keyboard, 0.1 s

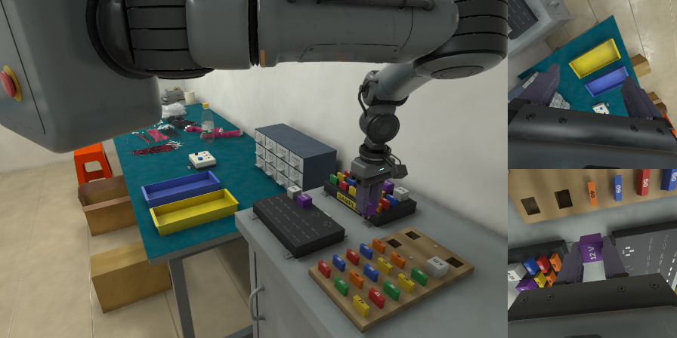R 269 438 680, 0 100 0, -89 0 -45, 31. L -253 135 902, 0 100 0, -97 0 24, 94. Base. Camera 550, -1 44 90, 100 3 0

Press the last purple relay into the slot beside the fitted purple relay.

R> a20 r1 w12 x31
